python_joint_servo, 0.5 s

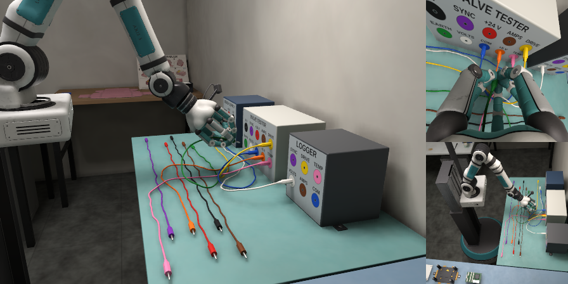R joints 11 24 135 10 -28 110, 596 -125 112, 72 -23 -66, -54 -78 -32, 6, tips 0 -10 142, 9 -3 142, 6 7 141, -5 12 143, -12 -7 144. Torso joints 666. Base. Camera 217 -1003 393, 33 90 -29, 94 -35 -1
arm.servo_j([0.193, 0.414, 2.354, 0.179, -0.484, 1.921])
arm.gripper.move(0.006)
arm.move_thumb(0.000, -0.010, 0.142)
arm.move_index(0.009, -0.003, 0.142)
arm.move_middle(0.006, 0.007, 0.141)
arm.move_ring(-0.005, 0.012, 0.143)
arm.move_little(-0.012, -0.007, 0.144)
torso.move(0.666)
base.move(0.000, 0.000, 0.000)

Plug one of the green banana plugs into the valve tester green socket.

arm.servo_j([-0.038, 0.604, 2.275, 0.223, -0.748, 1.852])
arm.gripper.move(0.000)
arm.move_thumb(0.001, -0.004, 0.138)
arm.move_index(-0.003, 0.001, 0.133)
arm.move_middle(0.000, -0.002, 0.134)
arm.move_ring(-0.003, -0.005, 0.133)
arm.move_little(0.004, 0.005, 0.132)
